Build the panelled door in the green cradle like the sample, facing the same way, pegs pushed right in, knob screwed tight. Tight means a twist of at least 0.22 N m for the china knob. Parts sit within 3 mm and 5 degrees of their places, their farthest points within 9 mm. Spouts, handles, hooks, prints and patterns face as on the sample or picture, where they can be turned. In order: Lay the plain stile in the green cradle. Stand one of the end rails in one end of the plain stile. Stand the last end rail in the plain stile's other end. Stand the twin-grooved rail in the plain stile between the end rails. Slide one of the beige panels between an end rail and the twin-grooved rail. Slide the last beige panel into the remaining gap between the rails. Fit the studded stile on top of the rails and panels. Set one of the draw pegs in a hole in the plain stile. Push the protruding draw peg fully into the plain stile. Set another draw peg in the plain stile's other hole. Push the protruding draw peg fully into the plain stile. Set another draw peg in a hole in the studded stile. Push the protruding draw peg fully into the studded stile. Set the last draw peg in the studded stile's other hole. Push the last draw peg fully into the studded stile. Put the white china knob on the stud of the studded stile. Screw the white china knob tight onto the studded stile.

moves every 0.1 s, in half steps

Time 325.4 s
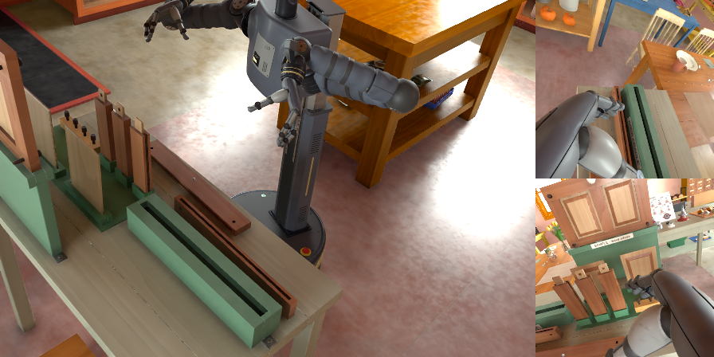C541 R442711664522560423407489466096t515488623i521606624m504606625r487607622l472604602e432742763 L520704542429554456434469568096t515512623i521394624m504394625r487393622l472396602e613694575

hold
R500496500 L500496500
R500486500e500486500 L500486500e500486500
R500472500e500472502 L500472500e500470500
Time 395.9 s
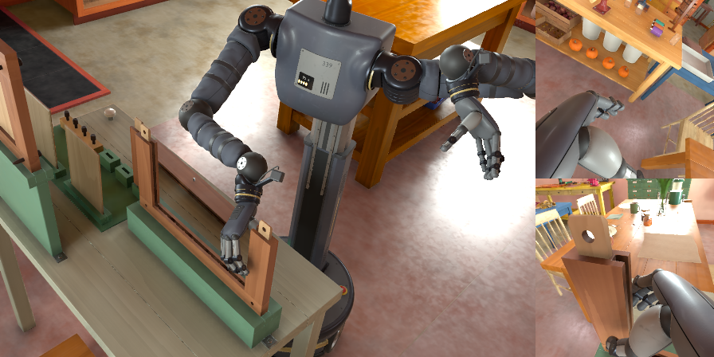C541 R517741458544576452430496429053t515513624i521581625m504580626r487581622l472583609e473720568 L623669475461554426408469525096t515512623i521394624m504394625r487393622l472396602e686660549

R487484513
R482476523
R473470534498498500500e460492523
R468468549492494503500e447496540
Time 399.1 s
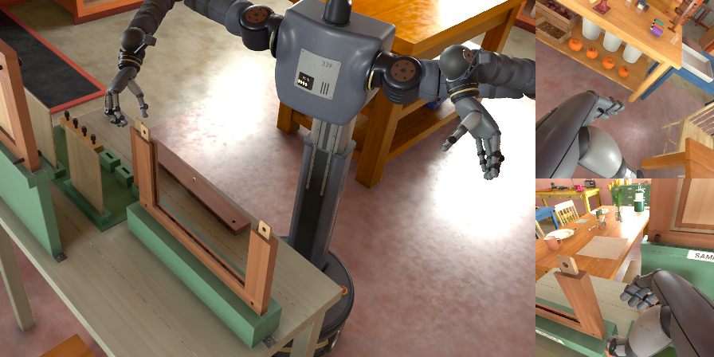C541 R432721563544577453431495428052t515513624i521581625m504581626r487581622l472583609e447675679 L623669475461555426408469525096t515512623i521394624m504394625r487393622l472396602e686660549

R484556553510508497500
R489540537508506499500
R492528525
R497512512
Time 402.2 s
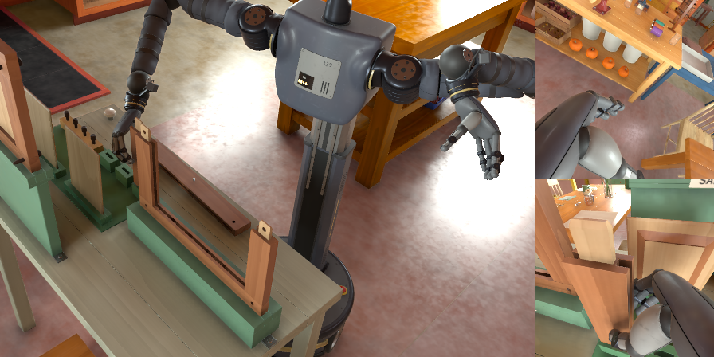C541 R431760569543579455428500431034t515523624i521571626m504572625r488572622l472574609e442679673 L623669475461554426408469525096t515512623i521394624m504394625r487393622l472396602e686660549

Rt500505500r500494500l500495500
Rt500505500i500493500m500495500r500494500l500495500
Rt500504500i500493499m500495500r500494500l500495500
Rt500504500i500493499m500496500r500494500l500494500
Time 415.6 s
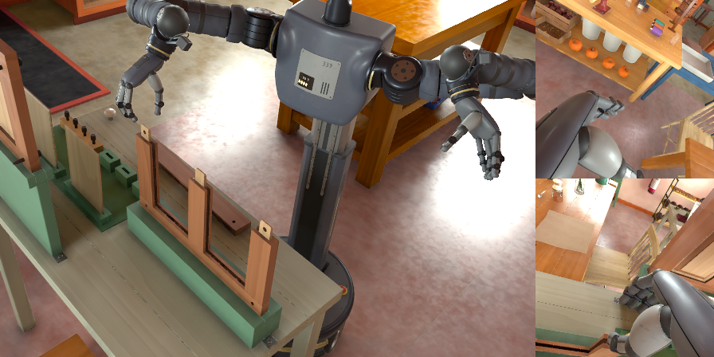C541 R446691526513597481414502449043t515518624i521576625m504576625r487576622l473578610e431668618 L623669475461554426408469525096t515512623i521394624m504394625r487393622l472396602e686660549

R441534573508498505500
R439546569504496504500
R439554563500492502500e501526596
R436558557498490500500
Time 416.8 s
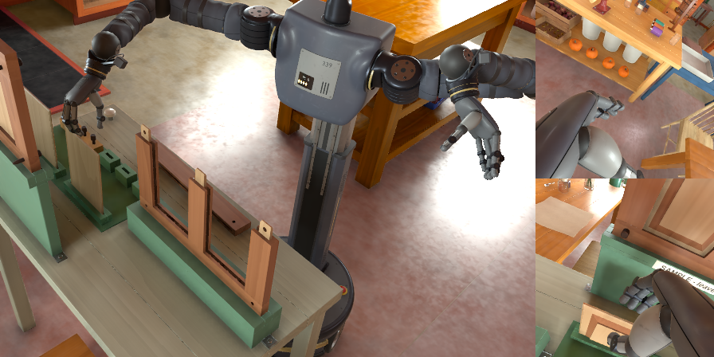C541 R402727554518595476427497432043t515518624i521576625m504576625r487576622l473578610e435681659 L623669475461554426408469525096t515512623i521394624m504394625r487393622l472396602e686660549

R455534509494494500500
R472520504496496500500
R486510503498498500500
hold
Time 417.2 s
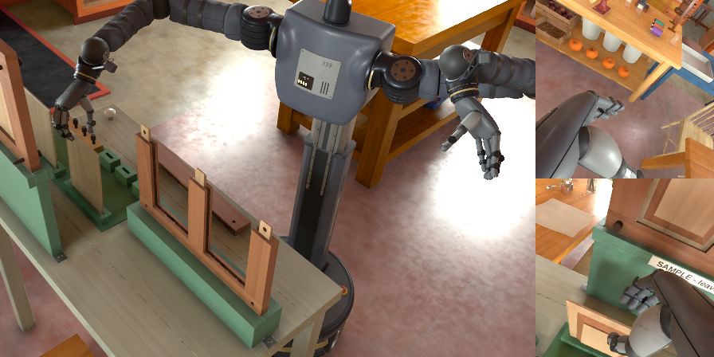C541 R397732555519595475429496430043t515518624i521576625m504576625r487576622l473578610e435682659 L623669475461554426408469525096t515512623i521394624m504394625r487393622l472396602e686660549

hold
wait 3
R502500498
hold
hold
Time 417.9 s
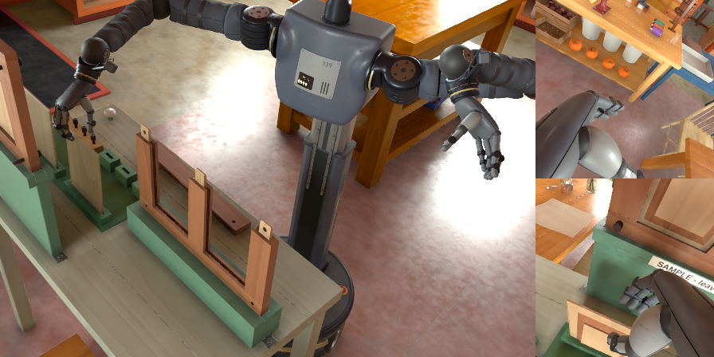C541 R397732555519595475428496430043t515518624i521576625m504576625r487576622l473578610e435682659 L623669475461554426408469525096t515512623i521394624m504394625r487393622l472396602e686660549

hold
R500512500t500504500i500496500m500496500r500496500l500498500
R500528502t500505500r500495500l500491500
R500544502i500496500m500495500r500495500
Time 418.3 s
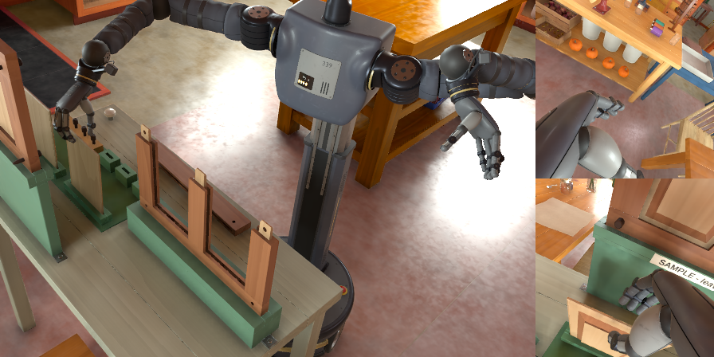C541 R397734555519595475429496430037t515521624i521573625m504573625r487573622l472575610e435682659 L623669475461554426408469525096t515512623i521394624m504394625r487393622l472396602e686660549

R500554502t500504500i500496500m500495500r500495500l500496500
R500556502t499503500i500496500m500495500r500496500l500498500
R500552502t499503500i500496500
R502538500t500503500i500499500m500499500
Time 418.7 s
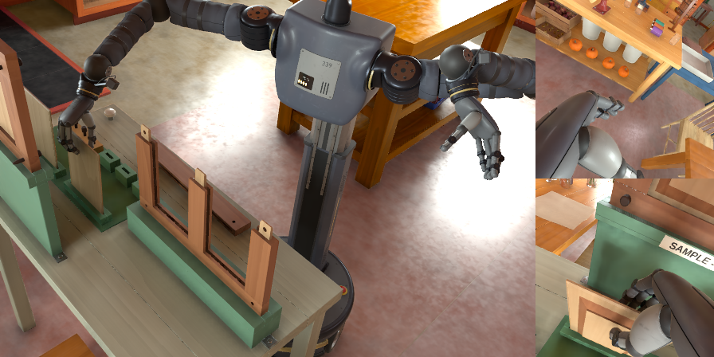C541 R397746555519595475428496430028t515525624i521568625m504567625r487568622l472569610e435684657 L623669475461554426408469525096t515512623i521394624m504394625r487393622l472396602e686660549

R502524500t501513497i500494499m500497499
R500510500t500503500i500498500m500499500
Rt501510498i500494499m500497500
Rt500494502i500502501m500501501
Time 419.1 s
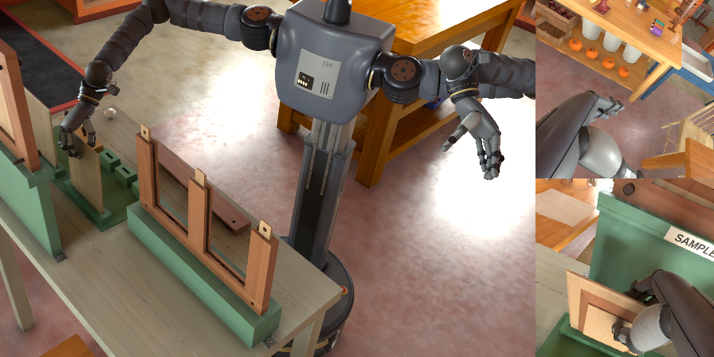C541 R397749555519595475428496430017t515532623i521564625m504565625r487567622l472569610e435684657 L623669475461554426408469525096t515512623i521394624m504394625r487393622l472396602e686660549

hold
Rt499493501
Rm500501500
Rt500505500i500495500m500495500r500496500l500495500
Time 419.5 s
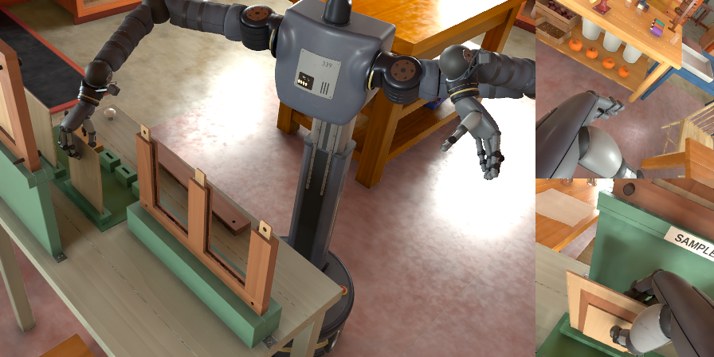C541 R397749555519595475428496430024t515527624i521566626m504566625r487567622l472569610e435684657 L623669475461554426408469525096t515512623i521394624m504394625r487393622l472396602e686660549

Ri500494500r500495500l500494500
Rt500505500i500494500m500495500r500495500l500494499
Rt500505500i500494500m500494500r500495500l500494499
Rt500505500i500493500m500494500r500495500l500494500
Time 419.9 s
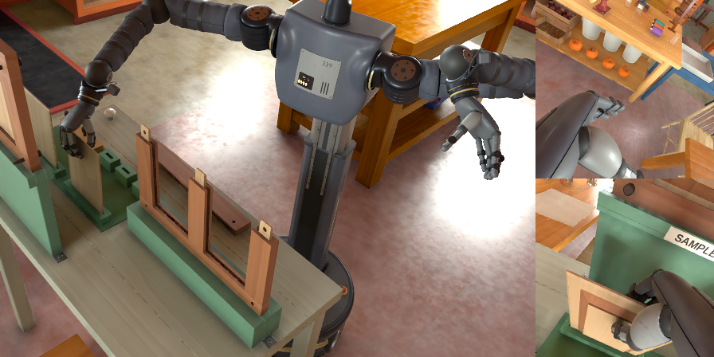C541 R397749555519595475428496430013t515533625i521560626m504560626r487561622l472561609e435684657 L623669475461554426408469525096t515512623i521394624m504394625r487393622l472396602e686660549

Rt500501499i500497499m500499499r500493500l500494500
Rt500507497i500496497m500499498r500494500
Rt501513495i500494497m500498498r500498499l501499500
Rt502517494i500492497m500497498r501497499l501499500
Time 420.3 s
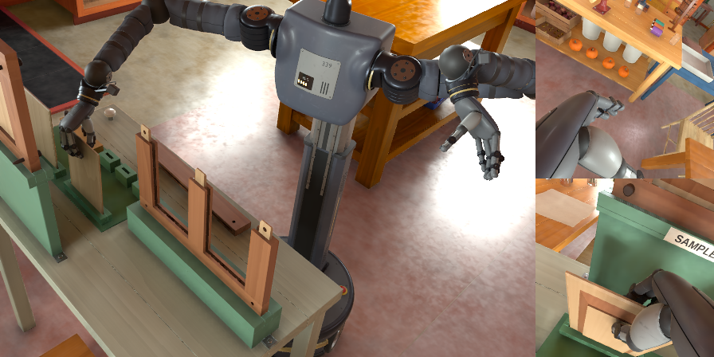C541 R397749555519595475429495430010t515533624i521558625m504559625r487558622l472558610e435684657 L623669475461555426408469525096t515512623i521394624m504394625r487393622l472396602e686660549

Rt501516495r501496498
Rr501496499
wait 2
R500492502r500496498
R500482502
R502468500
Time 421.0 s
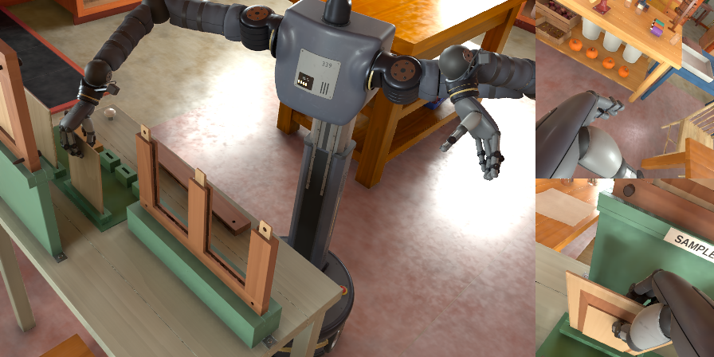C541 R397748555519595475429496430010t515533624i521558625m504559624r487558622l472558610e435684657 L623669475461555426408469525096t515512623i521394624m504394625r487393622l472396602e686660549

R506458496
R515450487
R524444476502500500500
R537440461
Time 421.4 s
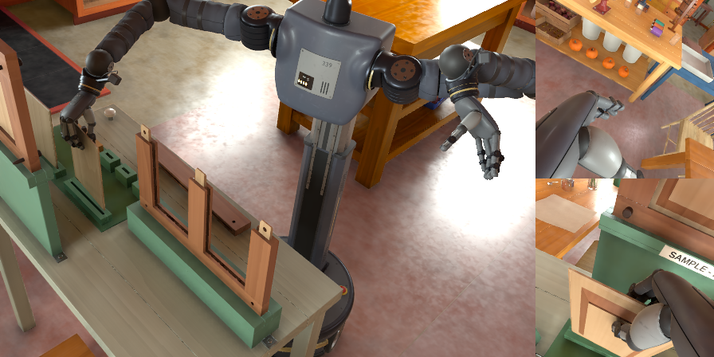C541 R400738553519595475429496430010t516534624i521559625m504559624r487557622l473557610e435683657 L623669475461554426408469525096t515512623i521394624m504394625r487393622l472396602e686660549

R550440450e490488473
R558438441e487488465
R562436439e485488457
R564438439502498500500
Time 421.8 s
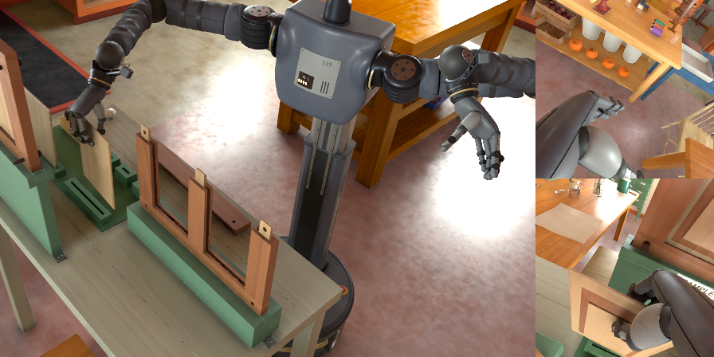C541 R410727543519595476429496430010t516534624i521559625m504559624r487557622l473557609e432681650 L623669475461555426408469525096t515512623i521394624m504394625r487393622l472396602e686660549

R564436439
R561436437
R564434439
R564434439502498500500
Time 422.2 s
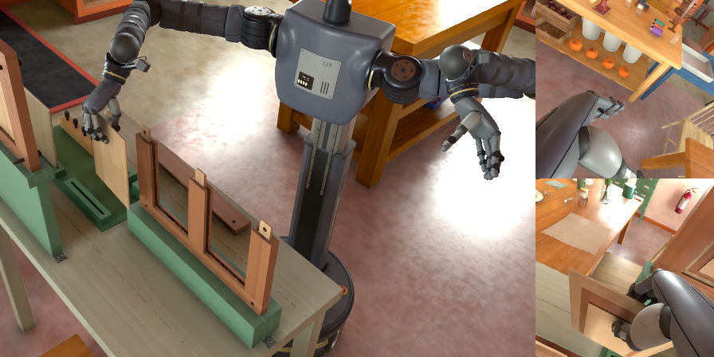C541 R425712528519595477429497429010t516534624i521559625m504559624r487557622l473557609e430678637 L623669475461554426408469525096t515512623i521394624m504394625r487393622l472396602e686660549

R564434439e498468426
R564436439
R564436441
R564434441
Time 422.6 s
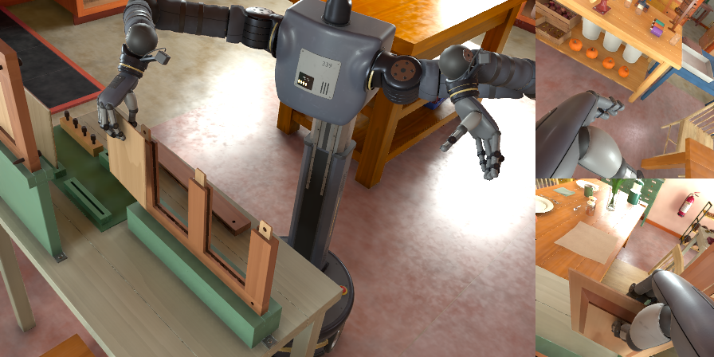C541 R438699515519596478430498429010t516534624i521559625m504559624r487557622l473557609e430672621 L623669475461554426408469525096t515512623i521394624m504394625r487393622l472396602e686660549

R564434443502500500500
R564436443e522458424
R566436443e528454426
R568436443
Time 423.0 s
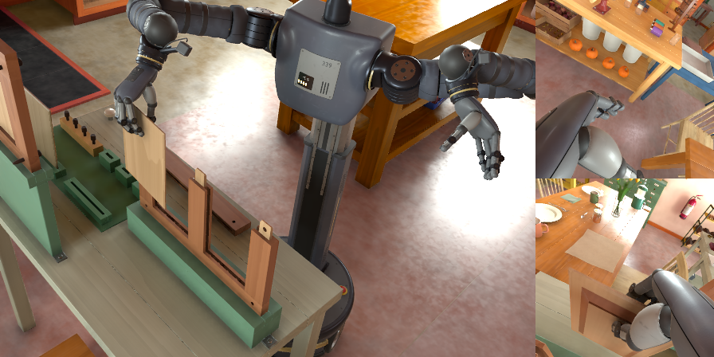C541 R451685503519596479430498429010t516534624i521559625m504559624r487557622l473557609e435663605 L623669475461555426408469525096t515512623i521394624m504394625r487393622l472396602e686660549

R570436445502498500500
R570436447
R572438448
R574440450500502502500e559452433
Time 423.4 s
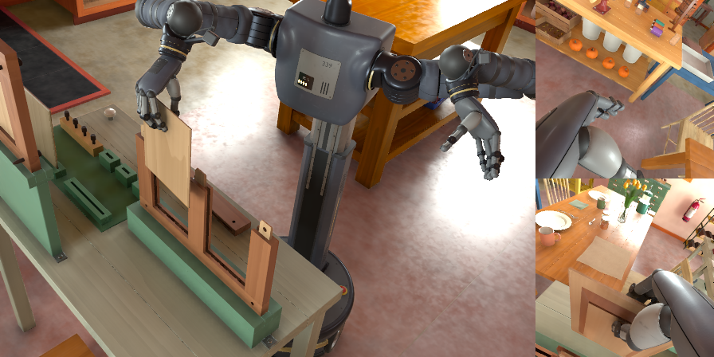C541 R466672491520596480430499428010t516534624i521559625m504559624r487557622l473557609e445655589 L623669475461555426408469525096t515512623i521394624m504394625r487393622l472396602e686660549

R576440450e565452437
R579444454e570456439
R583446456502500500500e576460442
R585450457t500514495i499492497m501498500l500499500e584462441
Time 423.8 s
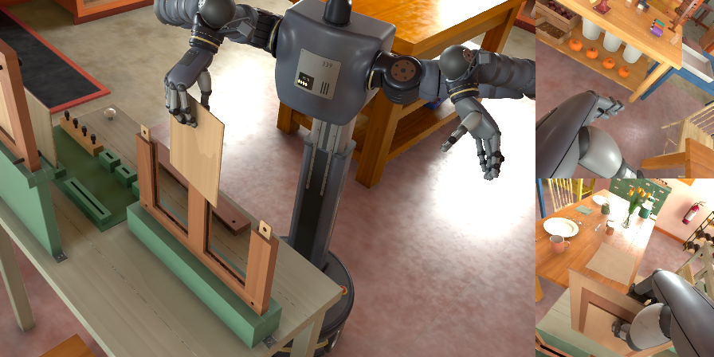C541 R483660481519596481430500429010t516534624i521559625m504559624r487557622l473557609e459646576 L623669475461555426408469525096t515512623i521394624m504394625r487393622l472396602e686660549

R585454461502502502500e586466449
R580468468e579474460
R570478475e568482469
R549494482e544492479
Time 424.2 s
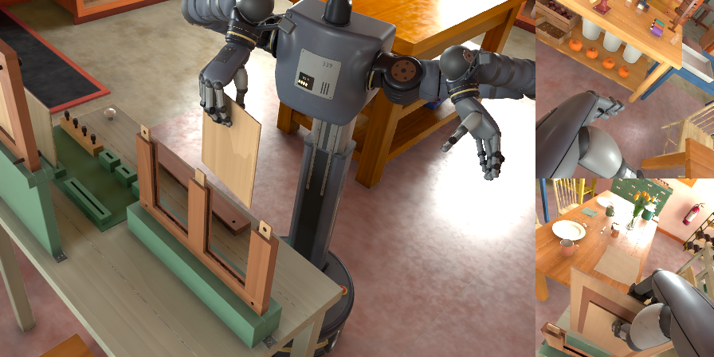C541 R500653473518597483429500429010t516534624i521559625m504559625r487557622l472556610e476640566 L623669475461554426408469525096t515512623i521394624m504394625r487393622l472396602e686660549

R531504490500500500500
R512512497
R500512500
R498506500
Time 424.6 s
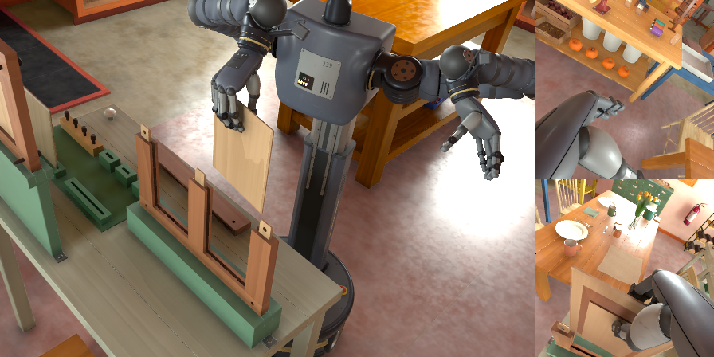C541 R504655472518597483429500429010t516534624i521559625m505559625r487557622l472556610e479640565 L623669475461555426408469525096t515512623i521394624m504394625r487393622l472396602e686660549

hold
hold
hold
hold
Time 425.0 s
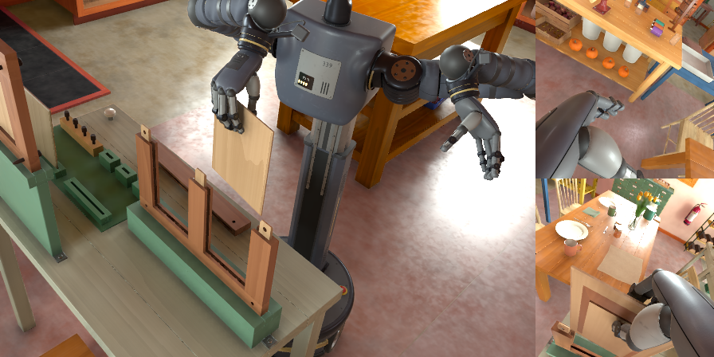C541 R505655472518597483429500429010t516534624i521559625m505559625r487557622l472556610e479640564 L623669475461554426408469525096t515512623i521394624m504394625r487393622l472396602e686660549

R498498502
R496498504t499513496l500499499
R496498504
hold
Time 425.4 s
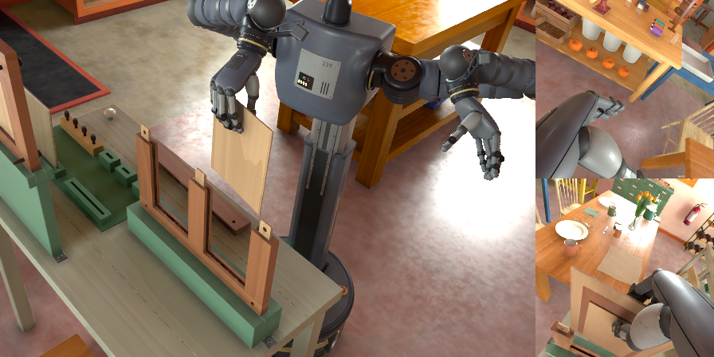C541 R504655472518597483429500429010t516534624i521559625m505559625r487557621l472555609e478640565 L623669475461555426408469525096t515512623i521394624m504394625r487393622l472396602e686660549

hold
hold
R500502504498494500500
R500508506496488502500
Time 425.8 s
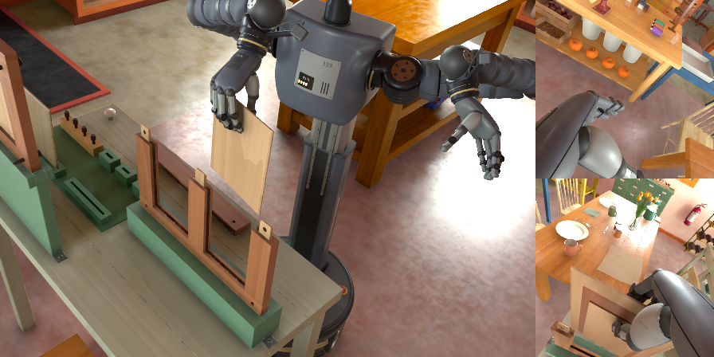C541 R504656472518597482430500428010t516534624i521559625m505559625r487557621l472555609e478641565 L623669475461554426408469525096t515512623i521394624m504394625r487393622l472396602e686660549

R498516506496488502500
R498520504496490500500
R498522502
R500524502
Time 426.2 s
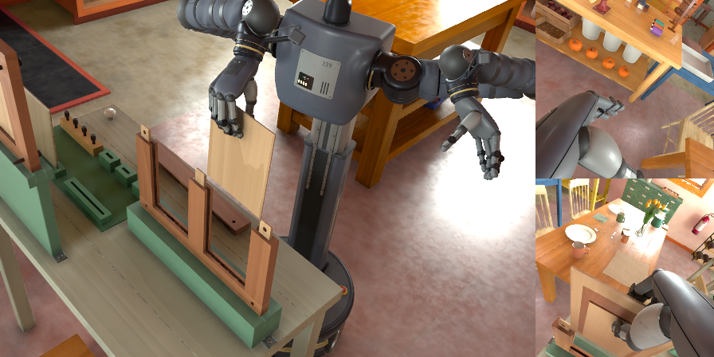C541 R504660473518596481435497424010t516534624i521559625m505558625r487557621l472555609e472644566 L623669475461555426408469525096t515512623i521394624m504394625r487393622l472396602e686660549

R502526502
R502522502
R500514502t498514496l501501500
R498510502
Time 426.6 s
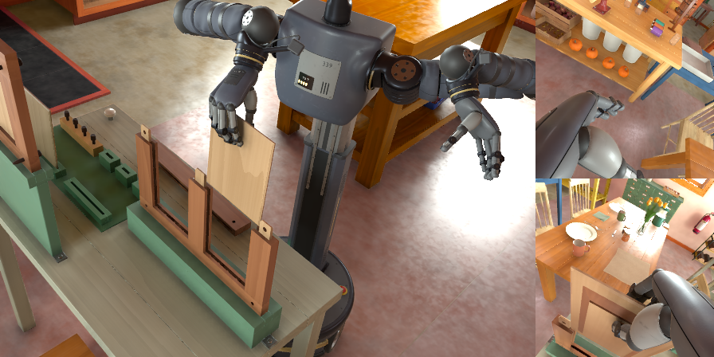C541 R504664473518596481435497424010t516534624i521559625m505558625r487557621l472555609e470646566 L623669475461555426408469525096t515512623i521394624m504394625r487393622l472396602e686660549

R498504500
hold
hold
hold
hold
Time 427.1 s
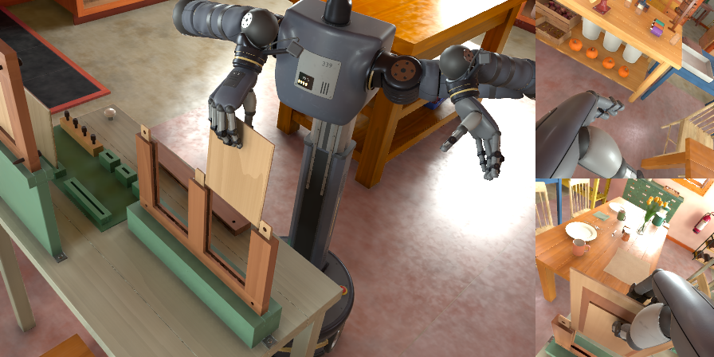C541 R504666473518596481435497424010t515534624i521559625m505559625r487557622l473557609e470647566 L623669475461555426408469525096t515512623i521394624m504394625r487393622l472396602e686660549

hold
R500498502
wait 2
R502500500500502502500
R502504500502502502500
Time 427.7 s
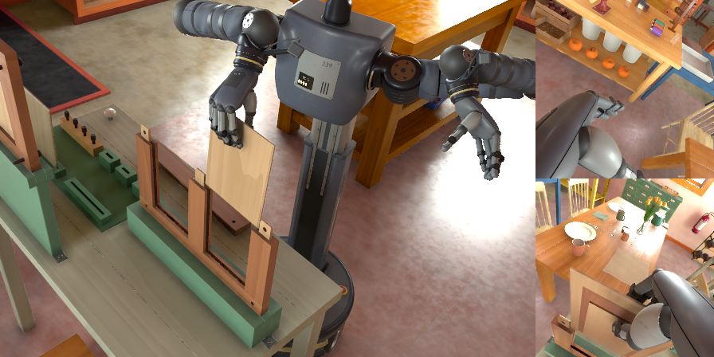C541 R504666473518597481435497424010t515534624i521559625m505559625r487557622l473557609e470647566 L623669475461555426408469525096t515512623i521394624m504394625r487393622l472396602e686660549

R500508502
R500510502
R498508502
hold
